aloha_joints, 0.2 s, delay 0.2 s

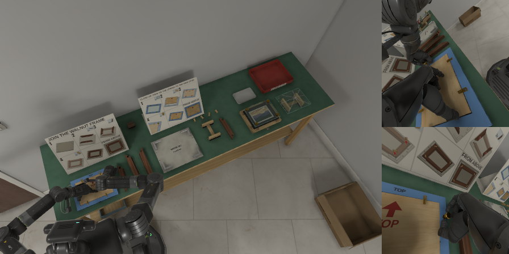R joints 42 31 -71 107 12 -95 92, 437 -132 16, 0 0 -100, 90 -45 0, 11, tips 17 29 106, 17 66 108, 6 44 72, -10 40 63, -21 38 57. L joints 57 37 -84 102 77 -47 -27, 369 32 25, 0 0 -100, -7 100 0, 69, tips 16 11 122, 15 -103 124, 6 -44 74, -10 -40 66, -21 -39 60. Torso joints 390. Base. Camera -244 -359 1709, 41 -21 -89, -43 -90 1
[0.994, 0.640, -1.473, 1.783, 1.343, -0.827, -0.473, 0.72, 0.016, 0.011, 0.122, 0.015, -0.103, 0.124, 0.006, -0.044, 0.074, -0.010, -0.040, 0.066, -0.021, -0.039, 0.060, 0.734, 0.535, -1.239, 1.860, 0.213, -1.657, 1.600, 0.12, 0.017, 0.029, 0.106, 0.017, 0.066, 0.108, 0.006, 0.044, 0.072, -0.010, 0.040, 0.063, -0.021, 0.038, 0.057, 0.390, 0.000, 0.000, 0.000]

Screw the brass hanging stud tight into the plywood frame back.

[0.981, 0.633, -1.489, 1.763, 1.320, -0.828, -0.464, 0.56, 0.019, 0.009, 0.123, 0.015, -0.091, 0.127, 0.007, -0.044, 0.074, -0.010, -0.040, 0.067, -0.021, -0.039, 0.060, 0.866, 0.795, -1.372, 1.888, 0.544, -0.952, 0.844, 0.11, 0.017, 0.029, 0.106, 0.017, 0.065, 0.108, 0.006, 0.044, 0.076, -0.010, 0.040, 0.066, -0.021, 0.038, 0.059, 0.390, 0.000, 0.000, 0.000]
